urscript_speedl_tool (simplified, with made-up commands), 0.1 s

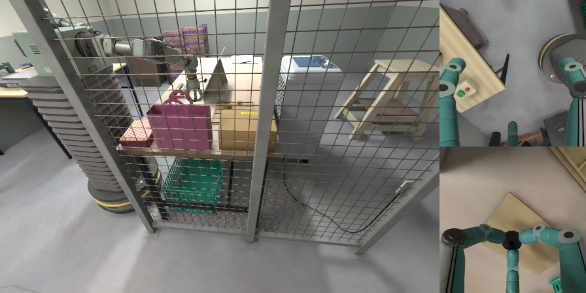R -185 520 1132, 0 100 0, 4 0 -100, 22, tips 0 -20 131, 16 9 131, -16 9 132. L -1179 309 1585, 0 100 0, 99 0 -17, 142, tips 0 82 147, 71 -41 147, -71 -41 147. Base. Camera 579, -3 63 78, 100 5 0

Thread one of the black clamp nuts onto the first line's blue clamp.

right: speedl(in_tool([-0.150, -0.226, -0.004, 0.00, 0.00, -1.39]), a=5)
right: rq_move(242)
right: set_thumb([0.000, 0.000, 0.000])
right: set_index([0.000, 0.000, 0.000])
right: set_middle([0.000, 0.000, 0.000])
left: speedl(in_tool([0.000, 0.000, 0.000, 0.00, 0.00, 0.00]), a=5)
left: rq_move(0)
left: set_thumb([0.000, 0.000, 0.000])
left: set_index([0.000, 0.000, 0.000])
left: set_middle([0.000, 0.000, 0.000])
set_base([0.000, 0.000, 0.00])
